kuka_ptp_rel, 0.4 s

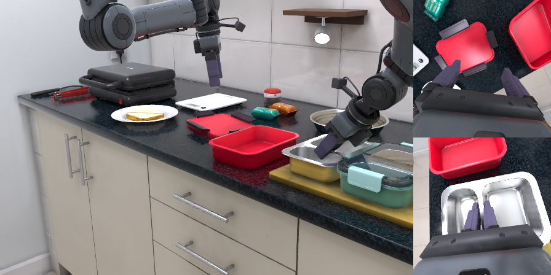R joints 31 30 -61 64 -50 2 -172, 435 -102 915, 0 64 -77, 100 0 0, 13. L joints 5 -4 10 97 13 -96 111, 470 295 1028, 10 -8 -99, -72 -69 -2, 94. Torso joints 692. Base. Camera -442 -702 1284, 63 72 -31, 75 -66 -3

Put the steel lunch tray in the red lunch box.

R: PTP_REL {A1 3.24, A2 4.03, A3 -5.12, A4 8.71, A5 1.88, A6 -0.12, A7 8.15}
R: GRIP(0.0)
L: PTP_REL {A1 0.01, A2 -0.01, A3 0.04, A4 -0.07, A5 -0.01, A6 0.07, A7 -0.03}
